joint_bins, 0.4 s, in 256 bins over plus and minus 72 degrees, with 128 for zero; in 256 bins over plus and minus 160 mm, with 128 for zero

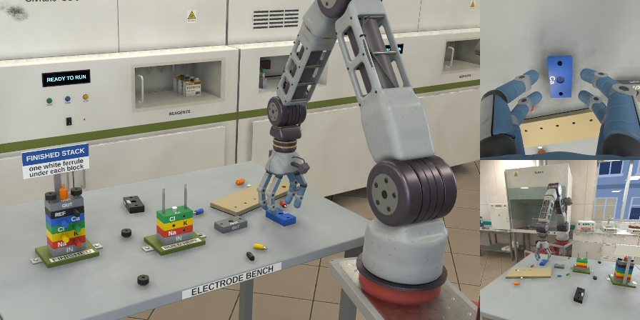R joints 78 31 119 0 30 -101, 383 -463 45, 0 0 -100, 92 39 0, 58, tips 18 -37 146, 18 37 147, -18 36 147, -18 -37 146. Torso joints 398. Base. Camera 900 1036 699, -24 -91 -32, -97 25 3

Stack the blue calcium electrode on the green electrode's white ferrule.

128 130 128 128 125 127 103 128 131 128 128 124 128 128 124 128 128 131 128 128 128 128 128
